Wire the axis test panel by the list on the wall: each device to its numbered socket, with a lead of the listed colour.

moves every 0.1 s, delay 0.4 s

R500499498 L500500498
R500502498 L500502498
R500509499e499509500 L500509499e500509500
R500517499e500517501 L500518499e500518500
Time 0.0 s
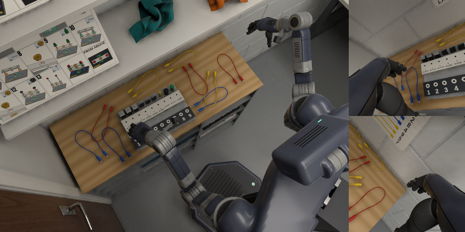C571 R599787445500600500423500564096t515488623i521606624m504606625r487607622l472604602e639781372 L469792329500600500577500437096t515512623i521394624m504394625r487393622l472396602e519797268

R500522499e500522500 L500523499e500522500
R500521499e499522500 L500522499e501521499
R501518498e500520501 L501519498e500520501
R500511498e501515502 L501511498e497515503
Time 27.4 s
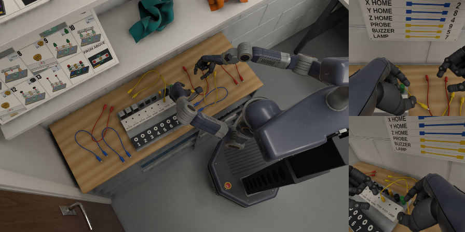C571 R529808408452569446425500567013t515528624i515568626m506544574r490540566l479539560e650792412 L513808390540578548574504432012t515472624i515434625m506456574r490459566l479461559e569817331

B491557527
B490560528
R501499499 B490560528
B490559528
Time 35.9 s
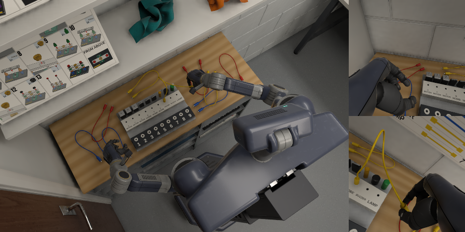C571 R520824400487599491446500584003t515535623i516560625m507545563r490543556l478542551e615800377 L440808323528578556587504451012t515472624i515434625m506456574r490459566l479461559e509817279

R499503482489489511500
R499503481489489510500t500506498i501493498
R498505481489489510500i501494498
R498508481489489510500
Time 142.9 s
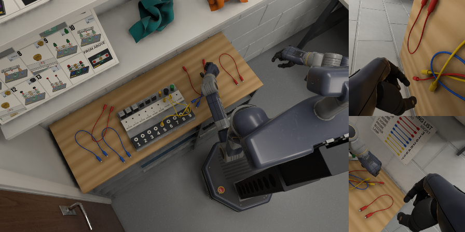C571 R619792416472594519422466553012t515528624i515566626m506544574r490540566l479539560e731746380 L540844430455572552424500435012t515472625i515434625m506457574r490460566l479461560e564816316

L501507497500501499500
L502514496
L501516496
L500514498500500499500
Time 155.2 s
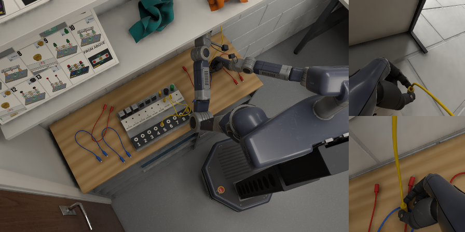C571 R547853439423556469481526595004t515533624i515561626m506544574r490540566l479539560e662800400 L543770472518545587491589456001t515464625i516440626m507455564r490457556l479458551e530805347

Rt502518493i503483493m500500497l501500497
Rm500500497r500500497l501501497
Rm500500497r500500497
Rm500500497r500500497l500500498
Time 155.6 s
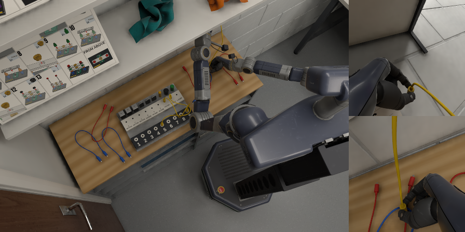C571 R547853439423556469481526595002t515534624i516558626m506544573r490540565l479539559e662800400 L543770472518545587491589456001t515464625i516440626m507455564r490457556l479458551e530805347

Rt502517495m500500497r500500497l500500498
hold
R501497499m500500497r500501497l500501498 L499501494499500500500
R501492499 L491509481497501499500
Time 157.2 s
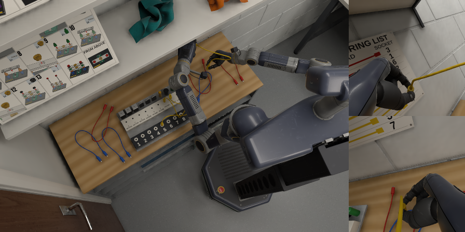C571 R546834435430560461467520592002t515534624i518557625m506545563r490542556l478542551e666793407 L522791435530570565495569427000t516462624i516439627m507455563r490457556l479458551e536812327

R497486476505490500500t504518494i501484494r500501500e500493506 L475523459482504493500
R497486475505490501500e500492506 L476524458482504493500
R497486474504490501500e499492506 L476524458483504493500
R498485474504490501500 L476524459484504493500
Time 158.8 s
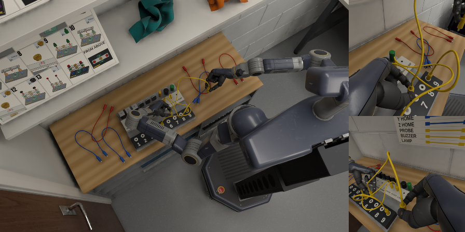C571 R541811392451570447427500568002t517535624i516558626m506545563r490543556l478542551e663786413 L494837368564575486489491401000t516462624i517439627m507455563r489457556l478458551e521804312

Lr500500501
hold
hold
R502499499
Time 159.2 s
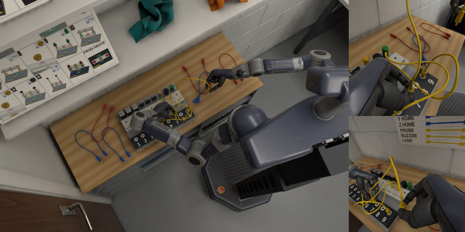C571 R541811392451569447427500568002t517535624i516558626m506545563r490543556l478542551e663786413 L498840368564575485489490401001t515464625i516440626m507455563r489457556l478458551e525807312

L502499500
R502500499
hold
Rt499516494i503482493
hold
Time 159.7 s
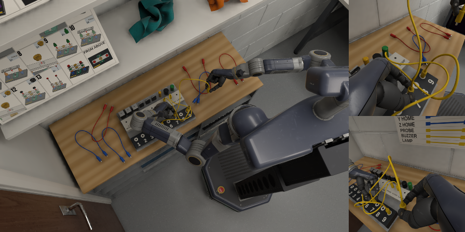C571 R541811392451569447427500568002t517535624i516558626m506545563r490543556l478542551e663786413 L498840368564575485489490401001t515464625i516440626m507455563r489457557l478459551e525807312

L501501498503500501500
L500504498508500501500
L500506498508500500500
L500506498
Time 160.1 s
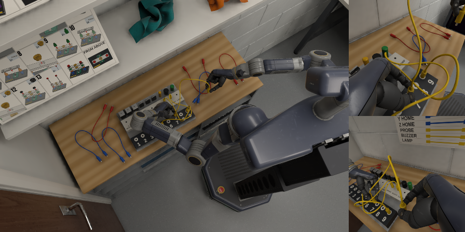C571 R541811392451569447427500568002t516535624i516558626m506545563r490543556l478542551e664786413 L499840368564575485489490401001t515464625i516440626m507455563r489457557l478459551e526807312

L501506499
L503507499
L503506499t501489497l501500501
Lt500487496i502513496l501500500
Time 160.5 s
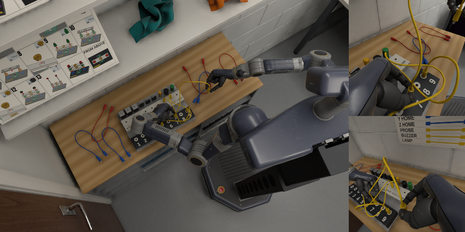C571 R542811392451569447427500568002t515535624i516558626m506545563r490543556l478542551e664786413 L498842367564576491488498401001t515464625i516440626m507455563r489457557l478459551e527808311

Lt500486495i502515495r500500499
Lt500484495i502517495m500500499
Lt500482494i503519493
L502503499t502474489i505527488
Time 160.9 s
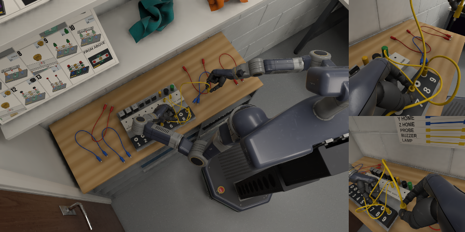C571 R542811392451569447427500568002t515535624i516558626m506545563r490543556l478542551e664786413 L499844367564576492488499401001t516464625i516441626m507455563r489457557l478459551e528808311

L501505499t502473488i506528487
Rt502516494 L501508499
L502509499
L501508498
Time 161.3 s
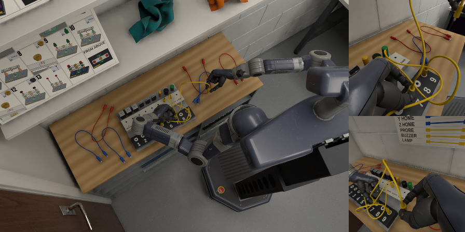C571 R542811392451569447427500568002t515535624i516558626m506545563r490543556l478542551e663786413 L499844368564576492488499401000t516463625i516441626m507455563r490457556l478459551e528808312

L500506498
hold
hold
hold
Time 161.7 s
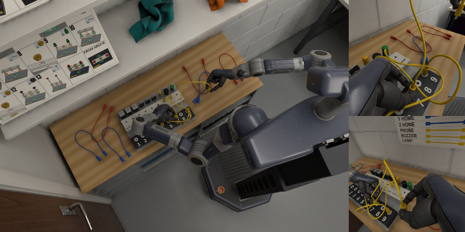C571 R542811392451569447427500568002t515535624i516558626m506545563r490543556l478542551e663786413 L498845368564576492488499401000t519462625i516441626m507455563r490457556l478459551e527808312

hold
L503503499
Lt500481491i504521490
hold
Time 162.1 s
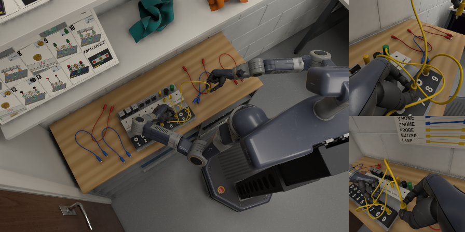C571 R542811392451569447427500568002t515535624i516558626m506545563r490543556l478542551e663786413 L498845368564576492489499401000t520461624i516442626m507455563r490457556l478459551e527808312

Lt498503501i500500501m499502512r500503510l501502509
Lt499493497i502510496m500502509r500503508l501502507
Lt498504502i500499501m500501510r500502508l500501507
Lt498500502
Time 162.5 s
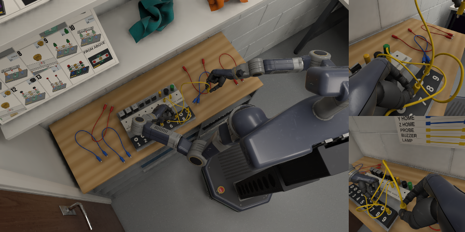C571 R541811392451569447427500568002t515535624i516558626m506545563r490543556l478542551e663786413 L497846368564576492489499401000t517456622i517447624m507455563r490457556l478459551e527808312

Li499498501
Rt503516494i503483493 Lt500499500i500502499
Lt501493497i502510497m500500498r500500499l501500499
Li502510497r500500498l501500498
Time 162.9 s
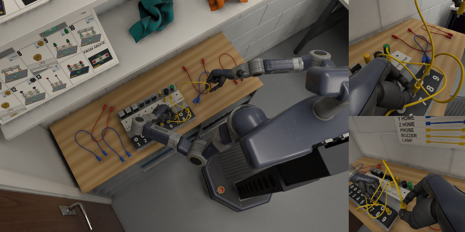C571 R541811392451569447427500568002t515535624i516558626m506545563r490543556l478542551e664786413 L497846368564577492489499401000t516458623i517446625m507457573r490460565l478461559e527808312

Lm500500497r500500497
Lm500500498l500500498
Lm500500498r500499498
hold
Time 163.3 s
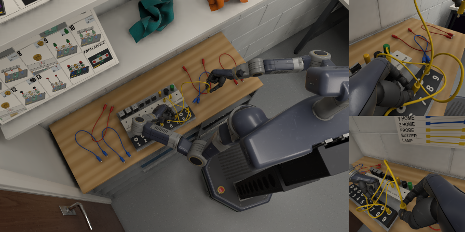C571 R541811392451569447427500568002t515535624i516558625m506545563r490543556l478542551e664786413 L497846368564577492489499401000t515458624i517446626m507457574r490460565l479461559e527808312

hold
hold
hold
R494484497504500498500
R486471495508501496500
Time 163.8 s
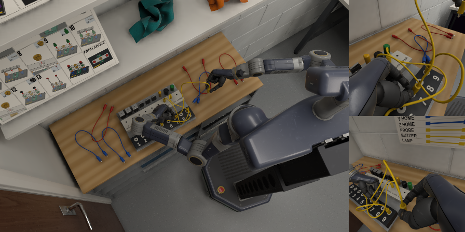C571 R541811392451569447427500568002t515535624i516558625m506545563r490543556l478542551e664786413 L497846368564577492489499401000t515458624i517446626m507457571r490459562l478461557e527808312

R484468493512502493500e463474514
R485471493514503492500e459468513
R487473494516503491500
R488475495516503491500
R488476494516503491500
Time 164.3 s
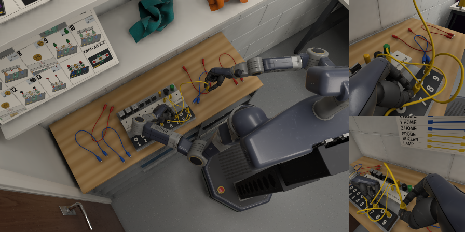C571 R538805391453574451427499568002t516535624i516558625m506545563r490543556l478542551e658783415 L497846368564577492489499401000t515458624i517447626m507457571r490459562l478461557e527808312

R489477494516503491500
R489479494516503491500
R489479494516503491500e462465488
R490480493516503490500e463465484
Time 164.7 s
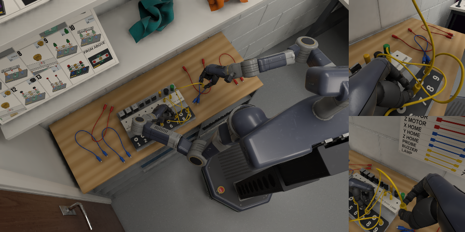C571 R532795390463588471429493570002t516535624i516558625m506545563r490543556l478542551e640769419 L497846368564577492489499401000t515458624i517447626m507457571r490459562l478461557e527808312

R490480493516503490500
R489480494516503491500
R489479494515503491500
R489479493515503491500 L505501498
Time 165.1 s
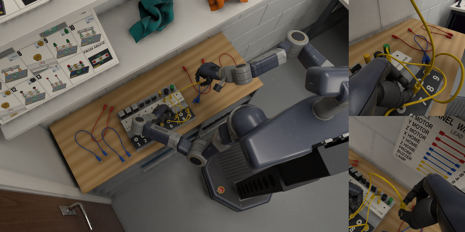C571 R527786388475597495431486571002t516535624i516558625m506545563r490543556l478542551e623754416 L497846368564577492489499401000t515458624i517447625m507457571r490459562l478461557e527808312

R488478493516503491500
R486478492516503490500
R485477490515503491500
R486478489513503492500
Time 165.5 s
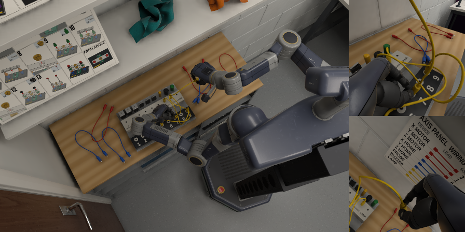C571 R522777387490598519432479570002t516535624i516558625m506545563r490543556l478542551e609742406 L497846368564577492489499401000t515458624i517447625m507457571r490459562l478461557e527808312

R488479489511502494500
R491482492506501497500
R494487494
R497493497
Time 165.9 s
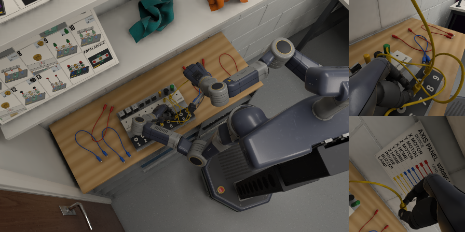C571 R516768385505591541432473568002t516535624i516558625m506545563r490543556l478542551e597733390 L497846368564577492489499401000t515458624i517447625m507457571r490459562l478461557e527808312

hold
hold
hold
L504499498t501495498i501506498
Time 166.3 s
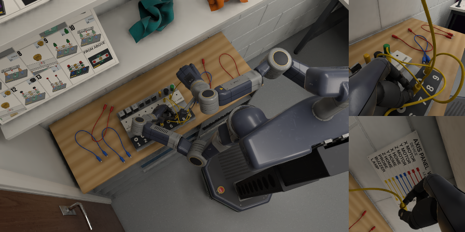C571 R511760381512586549431471567002t516535624i516558625m506545563r490543556l478542551e592730379 L497846368564577492489499401000t515458624i517447625m507457571r490459562l478461557e527808312

L505498498t501502499i500500499m500500501r500500502l501500501
L505498498t501509500i499493500m500500503l500500502
Lt501512501i499490500m500500504r500500502
L503499499t500512501i498490500m500500502r500500502l500500502
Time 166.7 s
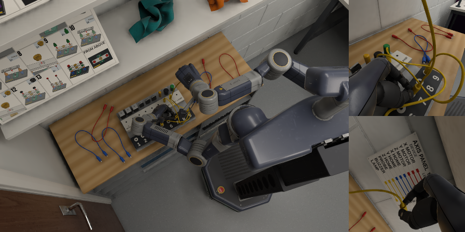C571 R511760381511586549431471567002t516535624i516558625m506545563r490543556l478542551e591730378 L497846368564577492489499401000t515458624i517447625m507457571r490459562l478461557e527808312

Lt500508501i499495500m500500501
Lt500505500
Lt500503500r500501501
hold
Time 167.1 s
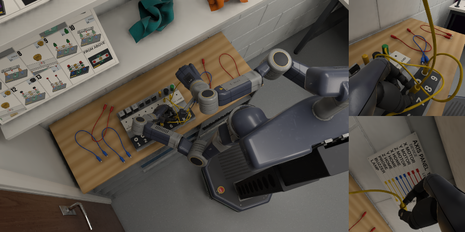C571 R511760381511586549431471567002t516535624i516558625m506545563r490543556l478542551e592730378 L498846367564576491488499401004t515467624i516439625m507457574r490459564l478461558e528808312

hold
Lt500499500
hold
Lt500498500
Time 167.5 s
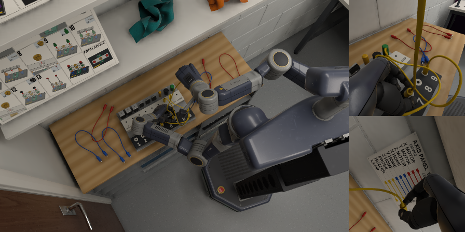C571 R511760381511586549431471567002t516535624i516558625m506545563r490543556l478542551e592730378 L498846368564576491488498401011t515473624i515436625m507457574r490460566l478461559e527808312

hold
Lt499498500
R502502499
R502504499
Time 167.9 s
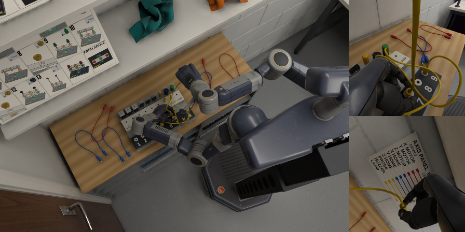C571 R511760381511586549431471567002t516535624i516558625m506545563r490543556l478542551e591730378 L498845368564576491488498401011t515472624i515436625m507457574r490460566l479461559e527808312

R502505500
R502504500
hold
R501500499
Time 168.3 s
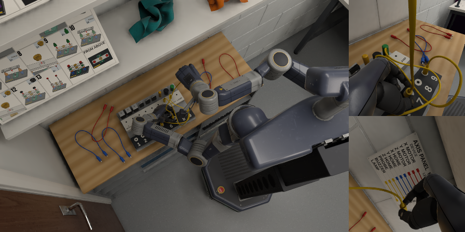C571 R511761381511586549431471567002t516535624i516558625m506545563r490543556l478542551e591730378 L498845368564576491488498401008t515470624i515436625m507457574r490460566l478461559e527808312

hold
hold
R502499499 L500497498505500501500
L499495496509500501500
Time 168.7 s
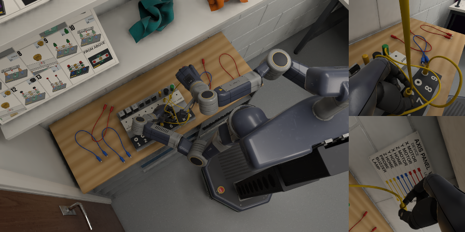C571 R511762381511586549431471567002t516535624i516558625m506545563r490543556l478542551e591731379 L498845368564576491488498401008t515470624i515436625m507457574r490460566l479461559e527808312

L499494495511500501500
L499495496511500501500
L499495496511500501500
L499495496511500500500
L500496497507500500500t500500501
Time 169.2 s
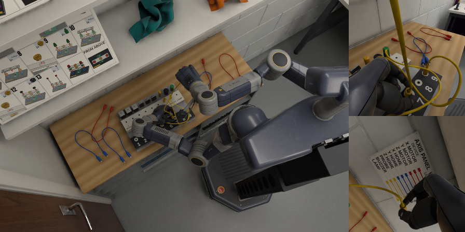C571 R511762381511586549431471567002t516535624i516558625m506545563r490543556l478542551e591731378 L498845367563577496489505401008t515470624i515436625m507457574r490460566l479461559e528808311

hold
hold
hold
Lt500501499
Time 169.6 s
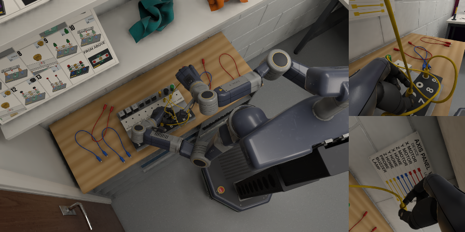C571 R511762381511586549431471567002t516535624i516558625m506545563r490543556l478542551e591731378 L497843366563577509488521403008t515470624i515436625m507457574r490460566l479461559e530809311

hold
hold
hold
hold
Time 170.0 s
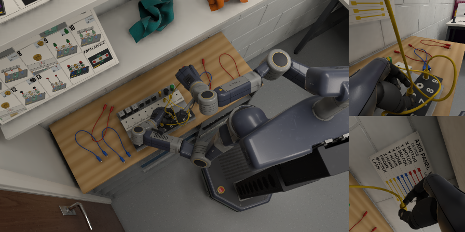C571 R511762381511586549431471567002t516535624i516558625m506545563r490543556l478542551e591731378 L497842366562577511488523403008t515469625i515436625m507457574r490460566l479461559e530809311

Lt500496500i500504500
hold
Lt500496500i501504500
Lt500496500i501505500
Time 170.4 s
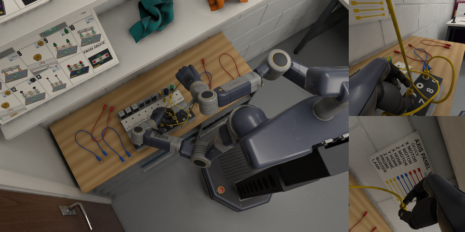C571 R511762381511586549431471567002t516535624i516558625m506545563r490543556l478542551e591731378 L497842366562577511488523403008t515470624i515436625m507457574r490460566l479461559e530809311

Lt500498499i501503499
Lt500490497i501510497m500500498r500499498l500500498
Lt501483495i502517494m500500497r500500497l501500497
Lt502482494i503518494m500500497r500500497
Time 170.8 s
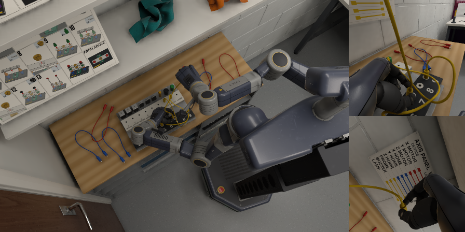C571 R511762381511586549431471567002t516535624i516558625m506545563r490543556l478542551e591731378 L497842366562577511488523403004t515467624i515439625m507457574r490460566l479461559e530809311

Lm500500497r500500497l501499497
Lt501483494i503518493m500500497r500500497
Lm500500497r500500497l500500498
Lm500500497r500500497l500500498
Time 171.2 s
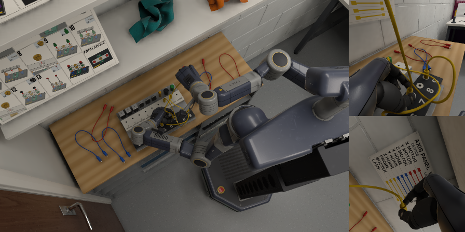C571 R511762381511586549431471567002t516535624i516558625m506545563r490543556l478542551e591731378 L497842366562577511488523403001t515465624i516441625m507457573r490460565l478461558e530809311

hold
R502500499 L501498501497500500500m500500497r500499497l500499498
R502501499 L500496503491500499500
R502502500 L500495505487500498500t502482494m500500497r500499498l500499498
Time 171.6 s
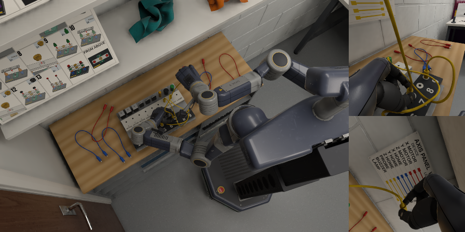C571 R511762381511586549431471567002t516535624i516558625m506545563r490543556l478542551e591731378 L497842366562577511488523403000t515465624i516441626m507457569r490460561l479460555e530809311

R501503500t501517495 L500495506485500497500
R501503499 L503495505487500498500
R502502499 L508496501m500499498r500499499
R502501499 L509497499e504502496
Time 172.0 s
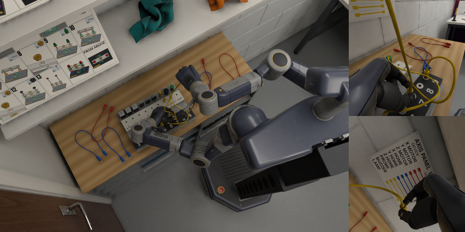C571 R511762381511586549431471567002t516535624i516558625m506545563r490543556l478542551e591731379 L496842366563577506489517402001t515465624i516442626m507456566r490459558l478459552e529809311

L506498499
R502500498 L503499499r499499499
hold
hold
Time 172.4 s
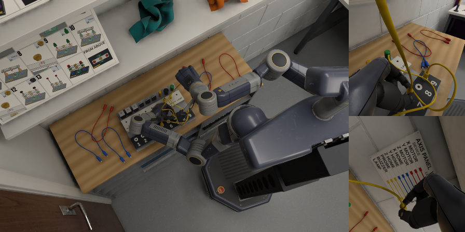C571 R511764381511586549431471567002t515535624i516558625m506545563r490543556l478542551e591732379 L497840368565576493489500401001t515465624i516442626m507456564r490459557l478459551e527808312

hold
L498500498499500499500
L495501497498500498500
L496502497
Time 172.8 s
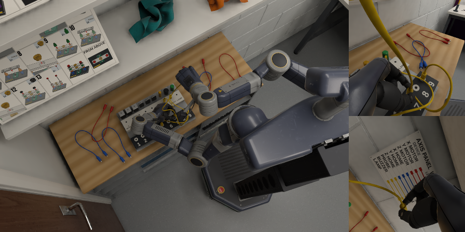C571 R511764381511586549431471567002t515535624i516558625m506545563r490543556l478542551e591732379 L499840368565576493489501401001t515465624i516442626m507455562r490458556l478459551e528808311

L500502499
L504501500
L507500501
L508499502
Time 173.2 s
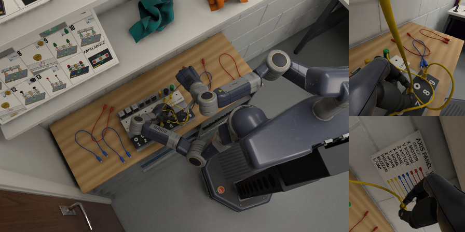C571 R511764381511586549431471567002t515535624i516558625m506545563r490543556l478542551e591732379 L497841367567574492489499401001t515465624i516442626m507455562r490457556l478459551e526807311

L507499502
L504499501
L502498500
L499498499
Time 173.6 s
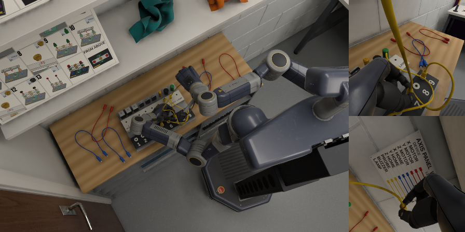C571 R511764381511586549431471567002t515535624i516558625m506545563r490543556l478542551e591732379 L499841368567574492489499401001t515465624i516442626m507455562r490457556l478459551e526807311

L497498497
hold
hold
hold
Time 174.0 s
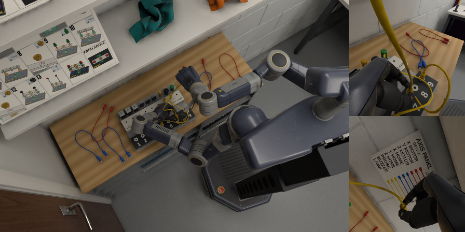C571 R511764381511586549431471567002t515535624i516558625m506545563r490543556l478542551e591732379 L500841368567574492489499401001t515465624i516442626m507455562r490457556l478459551e528808312

L501500500
Rt503517493i503484494 L501501500501500501500
L501503500
L502504499
L503506499
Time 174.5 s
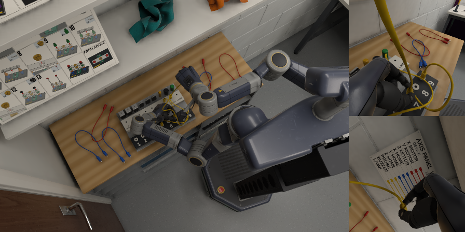C571 R511764381511586549431471567002t515535624i516558625m506545563r490543556l478542551e591732379 L499841368567574492489499401001t515465624i516442626m507455562r490457556l478459551e527808311

L503507499
L503506499
hold
hold
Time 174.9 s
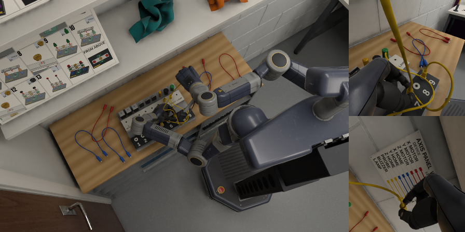C571 R511764381511586549431471567002t516535624i517558626m506545563r490543556l478542551e591732379 L499842368566575492489500401001t515465624i516442626m507455562r490457556l478459551e527808312

hold
L501502499
L501503499t501477491i504522491
L502506499t501474489i505525489
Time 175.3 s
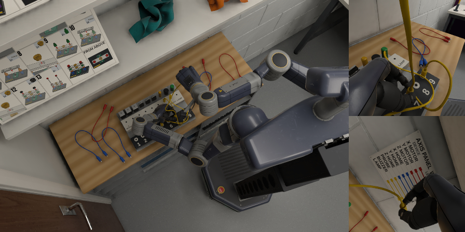C571 R511764381511586549431471567002t516535624i517558626m506545563r490543556l478542551e591732379 L499844368566575493489500401001t517465625i516442625m507455562r490457556l478459551e528808312

L502510498
R501499500 L503512498
L503510499
L502507499
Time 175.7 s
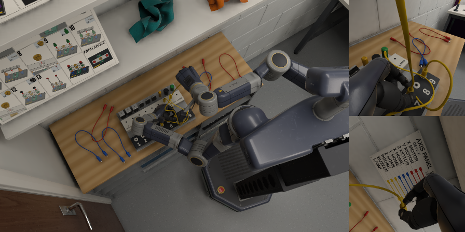C571 R511764381511586549431471567002t516535624i517558626m506545563r490543556l478542551e591732379 L499844368566575493489500401001t517465624i516442625m507455562r490457556l478459551e528808312

L502504499
L500500499
L499498499
L500498499
